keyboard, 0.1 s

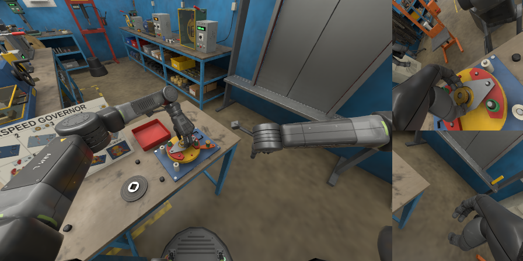R 251 465 325, 0 100 0, 67 0 75, 31, tips 15 24 124, 24 70 126, 6 70 125, -10 40 66, -22 39 60. L -63 482 404, -1 100 0, -68 -1 73, 35, tips 14 -21 124, 24 -70 126, 7 -72 125, -10 -42 56, -22 -41 51. Base. Head 0 45. Camera 578, 0 71 70, 100 0 0

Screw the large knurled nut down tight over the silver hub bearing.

R> a1 L> q13 x1 thumb 1 -1 0 index 0 -1 0 ring 0 0 3 little 0 0 2
